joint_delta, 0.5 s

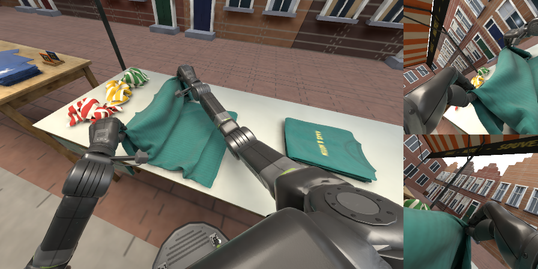R joints 59 14 -19 49 26 -5 -2, 824 -244 962, 84 8 -53, 53 5 85, 0, tips 15 38 125, 21 50 126, 4 47 126, -12 47 122, -28 49 110. L joints 32 20 -38 131 -11 -73 39, 508 71 963, 66 -11 -75, -74 13 -66, 0, tips 14 -38 125, 22 -51 126, 3 -50 125, -12 -47 122, -28 -49 109. Torso joints 241. Base. Head -25 45. Camera 108 -36 1325, 58 -30 -76, -42 -91 4

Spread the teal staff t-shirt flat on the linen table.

R493506504515501495502501t504533484i498480491m500491494r500501500l500500500 L501494493506492491498500t505468484i497520491m501508495r500499500l500500500 B563566500
